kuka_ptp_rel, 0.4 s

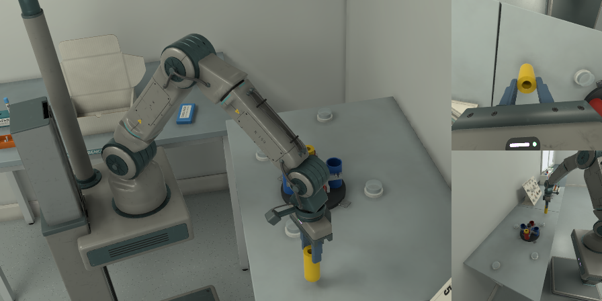R joints 43 32 -10 99 7 49 -63, 394 -402 964, 1 0 -100, -11 99 0, 36. Torso joints 535. Base. Camera 30 -1281 1976, 17 78 -60, 95 -30 -11

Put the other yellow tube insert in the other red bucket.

PTP_REL {A1 -8.89, A2 -7.61, A3 0.38, A4 2.37, A5 -2.11, A6 5.02, A7 10.34}
GRIP(25.7)
